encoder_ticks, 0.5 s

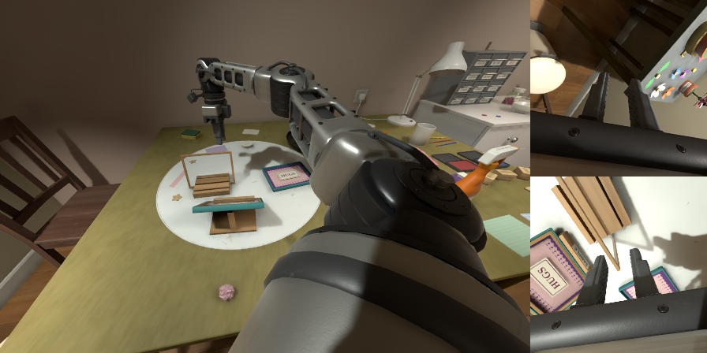R joints 103 48 -105 44 -77 96 -32, 532 -464 183, -5 6 -100, 45 -89 -8, 27. L joints 41 80 -39 126 47 -97 15, 410 442 165, 38 50 -78, 24 76 60, 24. Torso joints 329. Base. Head -57 38. Camera 87 -72 465, 43 -66 -62, -84 -55 0
3218,2597,854,2546,1174,3138,1682,27,2516,2963,1607,3478,2577,939,2217,24,329,0,0,2048,1403,2482

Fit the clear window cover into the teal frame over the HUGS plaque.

3215,2537,826,2577,1181,3081,1590,27,2556,2970,1563,3478,2584,945,2223,24,329,0,0,2048,1403,2482
